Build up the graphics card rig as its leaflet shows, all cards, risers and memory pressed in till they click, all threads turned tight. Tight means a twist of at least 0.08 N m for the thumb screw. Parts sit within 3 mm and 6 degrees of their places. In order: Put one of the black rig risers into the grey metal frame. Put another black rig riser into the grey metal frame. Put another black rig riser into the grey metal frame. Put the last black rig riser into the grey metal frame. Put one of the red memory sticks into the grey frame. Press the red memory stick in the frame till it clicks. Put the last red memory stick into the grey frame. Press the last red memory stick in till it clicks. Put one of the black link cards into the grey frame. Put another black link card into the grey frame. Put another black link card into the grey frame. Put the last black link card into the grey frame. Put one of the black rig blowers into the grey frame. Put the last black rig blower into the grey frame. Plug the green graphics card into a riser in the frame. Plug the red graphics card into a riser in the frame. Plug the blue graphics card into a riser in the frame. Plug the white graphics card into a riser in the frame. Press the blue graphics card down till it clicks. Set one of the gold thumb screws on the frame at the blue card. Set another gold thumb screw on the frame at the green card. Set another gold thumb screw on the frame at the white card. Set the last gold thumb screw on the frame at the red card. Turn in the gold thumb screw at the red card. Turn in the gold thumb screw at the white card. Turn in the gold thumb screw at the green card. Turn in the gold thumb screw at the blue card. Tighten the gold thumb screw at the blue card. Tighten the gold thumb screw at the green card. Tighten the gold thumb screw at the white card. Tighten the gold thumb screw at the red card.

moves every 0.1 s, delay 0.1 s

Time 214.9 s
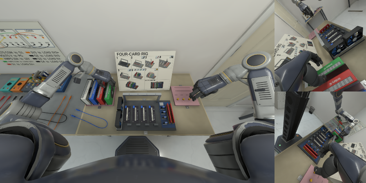C557 R582610312500600501402500483038t515520624i524573626m507573626r490540566l479539560e618590253 L448627343500600500400500500037t515479624i523427625m507427625r490460566l478461559e386586280 E500557

L499514500
L500512499e501503498
L500507499
hold
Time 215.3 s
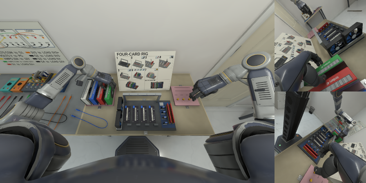C557 R582610312500600501402500483038t515520624i524573626m507573626r490540566l479539560e618590253 L448633343500600500400500501036t515478624i523427625m507427625r490460566l478461559e386589279 E500557

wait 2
Lt500496500i500505500m499505500
hold
Lt500501500i500505500
Lt501494499i500503499
